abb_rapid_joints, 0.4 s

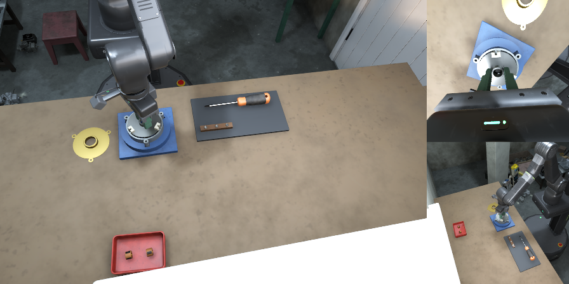R joints -13 39 90 0 51 74, 541 47 75, 0 0 -100, -87 -49 0, 28. Torso joints 420. Base. Camera 986 120 750, -46 13 -88, 18 98 6
MoveAbsJ [-13.3,38.9,90.4,0.0,50.8,73.7], vmax, fine, tool0;
g_MoveTo 27.7;
Set_torso [420.0];
Set_base [0.0,0.0,0.0];

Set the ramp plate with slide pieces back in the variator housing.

MoveAbsJ [-13.3,39.3,90.6,0.0,50.3,73.6], vmax, fine, tool0;
g_MoveTo 23.6;
Set_base [-0.1,-0.1,0.0];
